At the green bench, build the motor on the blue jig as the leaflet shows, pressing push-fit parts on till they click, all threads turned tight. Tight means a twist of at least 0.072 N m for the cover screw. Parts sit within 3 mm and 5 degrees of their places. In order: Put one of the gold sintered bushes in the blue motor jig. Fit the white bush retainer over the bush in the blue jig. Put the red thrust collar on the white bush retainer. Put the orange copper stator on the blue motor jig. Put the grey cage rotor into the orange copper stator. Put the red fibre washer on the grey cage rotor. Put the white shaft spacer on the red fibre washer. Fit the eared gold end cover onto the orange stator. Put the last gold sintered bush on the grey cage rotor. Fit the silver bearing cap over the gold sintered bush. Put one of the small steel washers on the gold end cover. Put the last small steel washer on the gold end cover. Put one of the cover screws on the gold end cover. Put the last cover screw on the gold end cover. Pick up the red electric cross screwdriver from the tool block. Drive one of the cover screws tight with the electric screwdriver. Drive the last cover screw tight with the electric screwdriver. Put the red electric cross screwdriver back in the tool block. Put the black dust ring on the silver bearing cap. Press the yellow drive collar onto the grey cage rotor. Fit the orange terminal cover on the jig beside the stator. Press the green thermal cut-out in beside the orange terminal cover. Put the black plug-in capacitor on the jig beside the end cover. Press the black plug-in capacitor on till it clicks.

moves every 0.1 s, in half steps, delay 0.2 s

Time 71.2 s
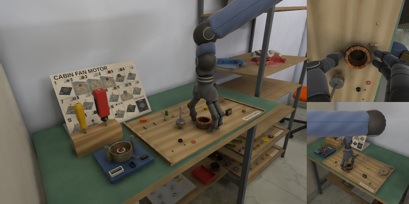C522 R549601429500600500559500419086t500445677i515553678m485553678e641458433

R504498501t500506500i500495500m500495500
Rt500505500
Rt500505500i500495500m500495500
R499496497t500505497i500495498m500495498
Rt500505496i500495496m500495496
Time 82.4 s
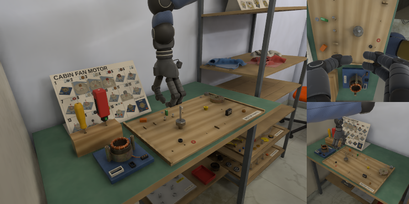C522 R514573422501600497559497419025t500474659i515522660m485522660e613444435

R525520518t500506498i500496499m500496499
R511516506t500501500i500501500m500501500
R503508499i500502501m500502501
R499500497e496498499
hold
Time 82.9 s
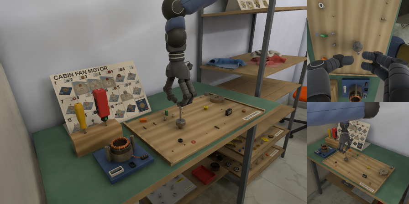C522 R522577428502600497559497419018t500479657i515519659m485519659e618446435

hold
hold
hold
hold
R499498496
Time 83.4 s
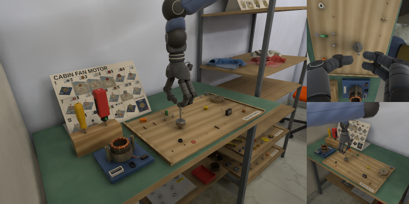C522 R522578428502600497559497419022t500477658i515521660m485521660e618445435

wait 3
R499508496
R500520494e491510501
R502528494
R499530496
R502534494
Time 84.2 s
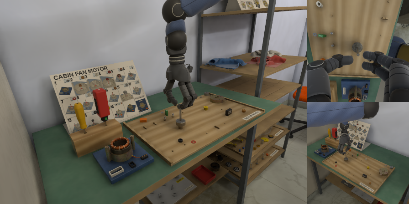C522 R522580428502600497559496419022t500477658i515521660m485521660e617446435

R501524498
R501518498
R499512496
R499504497
hold
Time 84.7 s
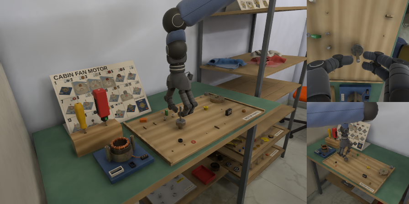C522 R522588427502600497559497419022t500477658i515521660m485521660e616451435

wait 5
R499496497
hold
hold
R501496498
Rt500504500i500496500m500496500
Rt500505500i500495500m500495500
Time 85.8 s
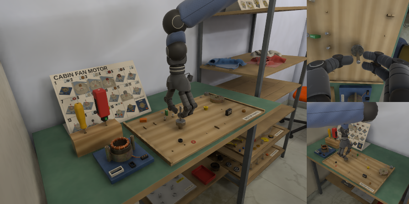C522 R522589428502600497559497419022t500477658i515521660m485521660e616451435

Ri500495500m500495500
Rt500503500i500495500m500495500
Rt500503500i500495500m500495500
Rt500503500i500495500m500495500
Rt500503500i500495500m500495500
